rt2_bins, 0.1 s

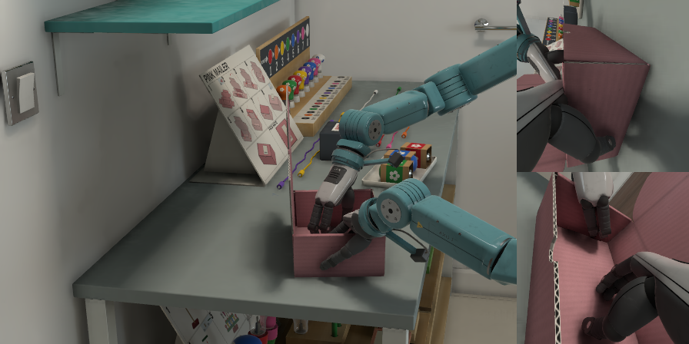R 512 -25 17, 1 0 -100, 52 85 0, 39, tips 16 20 124, 21 75 125, 4 74 125. L 508 123 28, 66 8 -75, -18 98 -6, 5, tips 12 -36 122, 21 -54 124, 5 -56 123. Base. Camera 331 1531 653, 20 -93 -30, -98 -20 -3

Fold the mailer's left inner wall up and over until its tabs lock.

0 128 128 128 128 128 128 191 128 128 128 128 128 128 128 128 128 128 128 128 129 126 128 255 127 132 130 128 125 129 128 128 128 128 128 128
